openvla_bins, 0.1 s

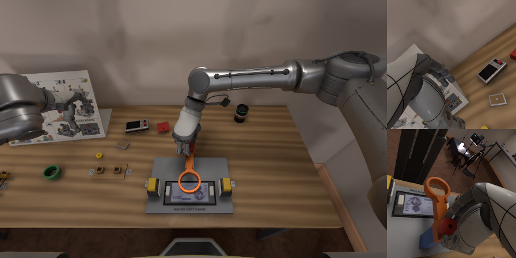R -14 62 615, 1 61 79, -51 68 -52, 27, tips 15 27 134, 26 71 135, 7 70 134, -11 44 65. L -389 -36 620, 0 62 78, -1 78 -62, 73, tips 11 -7 134, 25 -96 136, 7 -95 135, -11 -43 71. Base. Head 0 52. Camera 678, 0 -62 -79

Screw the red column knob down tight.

128 128 129 129 153 158 30 128 128 128 128 128 128 128 128 128 128 128 127 128 128 128 128 128 128 179 128 128 128 128 128 128 128 128 128 128 128 128 128 128 128 128 128
